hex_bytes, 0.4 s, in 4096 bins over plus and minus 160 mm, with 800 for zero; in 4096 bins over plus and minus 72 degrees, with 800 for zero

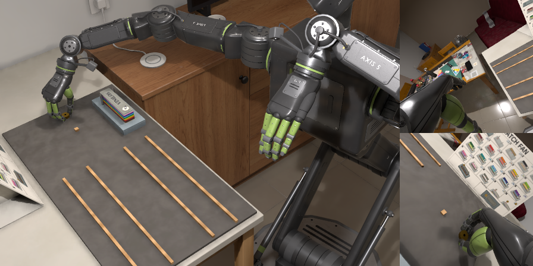R -495 1081 1371, 1 100 2, -62 2 -79, 17, tips 15 29 124, 24 61 125, 6 60 125, -10 41 57, -21 40 52. L 126 755 856, 0 100 0, 67 0 74, 96, tips 15 12 123, 21 -106 124, 4 -106 125, -13 -107 122, -28 -104 102. Base. Camera 1945, -4 65 76, 100 6 0

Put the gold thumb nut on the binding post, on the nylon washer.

8C67A26F87FC7F67F1F978008008008008008008008008007F58117F27FB80D7F68027FC801800800800000800800800800800800800800800800800800800800800800800800
